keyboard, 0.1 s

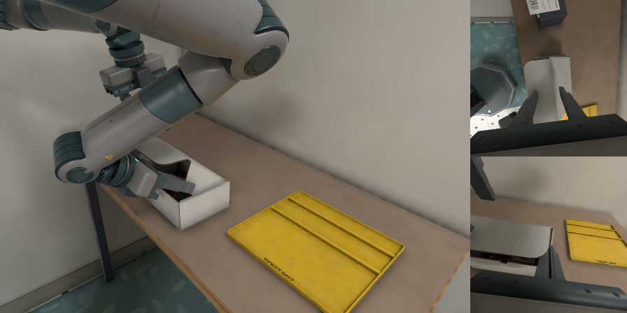R -96 394 611, 61 56 56, 67 0 -74, 2. L -185 291 691, 16 98 15, 71 -21 68, 56. Base. Camera 502, 2 46 89, 100 -4 0

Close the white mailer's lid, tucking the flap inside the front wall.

R> x2 L> f1
